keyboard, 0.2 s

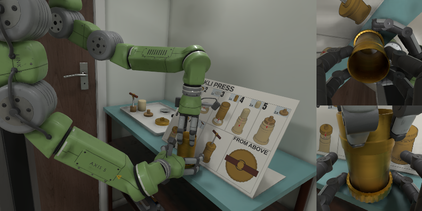R 112 381 666, 55 17 82, 83 0 -55, 92, tips 19 -54 147, 18 54 147, -18 42 147, -18 -42 148. L 113 313 667, 0 100 0, -26 0 -97, 42, tips 19 28 146, 18 -30 146, -18 -30 146, -18 28 146. Base. Camera 411, 2 29 96, 100 -5 0

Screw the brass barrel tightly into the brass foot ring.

L> e1 x15
